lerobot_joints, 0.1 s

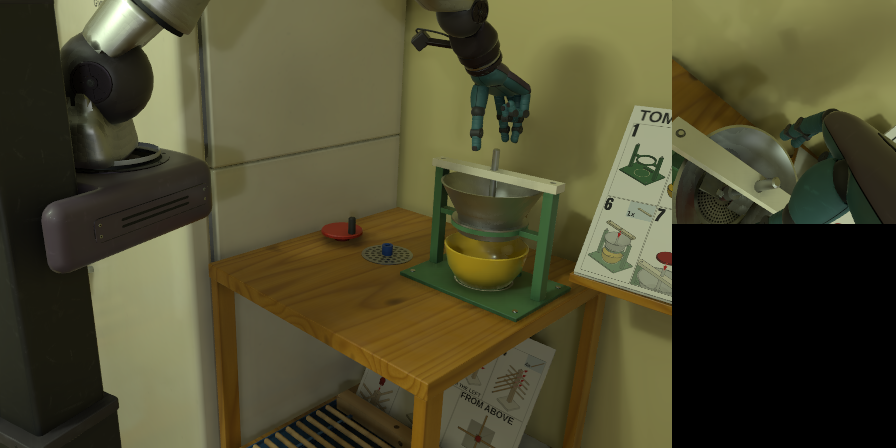R joints 57 41 28 85 -19 21 -12, 568 -351 267, -2 -9 -100, 96 -27 1, 89, tips 15 -5 124, 24 99 126, 6 100 126, -10 41 66, -21 39 59. Torso joints 876. Base. Camera -482 -649 483, 82 47 -33, 50 -86 1
{"j1.pos": 57.3, "j2.pos": 40.9, "j3.pos": 28.1, "j4.pos": 85.5, "j5.pos": -18.7, "j6.pos": 21.1, "j7.pos": -12.4, "grip.pos": 93, "thumb_x.pos": 15.0, "thumb_y.pos": -5.1, "thumb_z.pos": 124.5, "index_x.pos": 24.0, "index_y.pos": 98.7, "index_z.pos": 126.3, "middle_x.pos": 6.4, "middle_y.pos": 99.5, "middle_z.pos": 126.1, "ring_x.pos": -10.3, "ring_y.pos": 40.6, "ring_z.pos": 65.7, "little_x.pos": -21.3, "little_y.pos": 39.5, "little_z.pos": 59.1, "t1.pos": 876.0, "forward.pos": 0.0, "left.pos": 0.0, "turn_left.pos": 0.0}

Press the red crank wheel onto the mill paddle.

{"j1.pos": 55.4, "j2.pos": 39.2, "j3.pos": 29.8, "j4.pos": 88.4, "j5.pos": -18.3, "j6.pos": 20.9, "j7.pos": -12.5, "grip.pos": 100, "thumb_x.pos": 15.0, "thumb_y.pos": -11.7, "thumb_z.pos": 123.3, "index_x.pos": 23.9, "index_y.pos": 105.6, "index_z.pos": 124.2, "middle_x.pos": 6.3, "middle_y.pos": 105.9, "middle_z.pos": 125.5, "ring_x.pos": -10.3, "ring_y.pos": 40.2, "ring_z.pos": 65.7, "little_x.pos": -20.9, "little_y.pos": 39.5, "little_z.pos": 59.3, "t1.pos": 876.0, "forward.pos": -0.1, "left.pos": -0.1, "turn_left.pos": 0.0}
